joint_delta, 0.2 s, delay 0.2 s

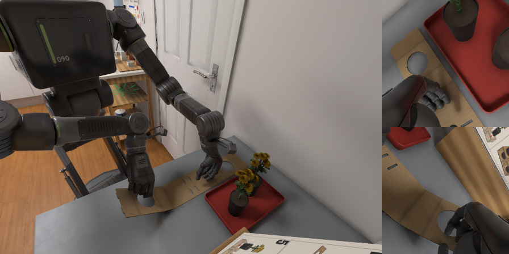R joints 69 12 -105 90 -146 93 -81, 449 -51 821, -7 -25 -97, 97 -26 0, 7, tips 18 31 107, 18 62 109, 6 45 64, -10 43 56, -22 41 51. L joints 44 10 -30 61 22 -94 96, 555 146 809, -10 -53 -84, -24 -81 54, 37, tips 15 -21 124, 21 -73 126, 4 -72 125, -12 -73 122, -28 -75 109. Torso joints 355. Base. Camera 775 -229 1339, -51 64 -58, 75 66 6

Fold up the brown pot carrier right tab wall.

R522393479381563587409493t500512494i503487493m500500500r500500499l501500501 L496499501492502509497508t500500500i501494501m500490502r500500500l500500500 B500500500
